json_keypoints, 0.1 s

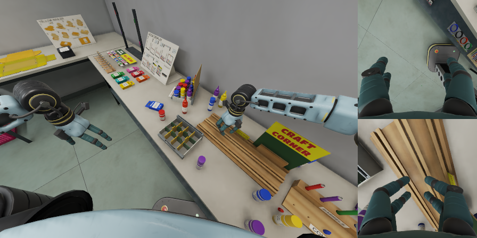R 496 -174 91, 0 -2 -100, 38 -92 2, 28, tips 19 -22 131, 19 22 131, -19 22 131, -19 -22 131. L 299 388 181, 0 0 -100, 0 -100 0, 112, tips 19 66 131, 19 -66 131, -19 -66 131, -19 66 131. Base. Camera 128 13 598, 62 9 -78, 15 -99 0
{"right": {"points": [495.5, -171.6, 210.8, 486.7, -151.5, 90.5, 505.0, -195.8, 91.3], "thumb": [18.6, -22.3, 131.3], "index": [18.6, 21.8, 130.8], "middle": [-18.6, 21.8, 131.2], "ring": [-18.6, -21.7, 131.4]}, "left": {"points": [299.0, 388.7, 300.6, 298.8, 322.5, 180.7, 298.7, 454.2, 180.4], "thumb": [18.6, 66.1, 131.0], "index": [18.6, -66.1, 131.0], "middle": [-18.6, -66.1, 131.0], "ring": [-18.6, 66.1, 131.0]}, "base": [0.0, 0.0, 0.000]}

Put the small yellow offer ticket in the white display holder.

{"right": {"points": [505.2, -224.3, 209.4, 491.7, -206.7, 89.0, 520.0, -245.8, 89.8], "thumb": [18.6, -22.2, 131.3], "index": [18.6, 22.7, 130.7], "middle": [-18.6, 21.9, 131.2], "ring": [-18.6, -21.8, 131.4]}, "left": {"points": [298.9, 388.2, 300.7, 298.8, 322.2, 180.7, 298.7, 453.9, 180.6]}, "base": [0.1, 0.1, 0.000]}
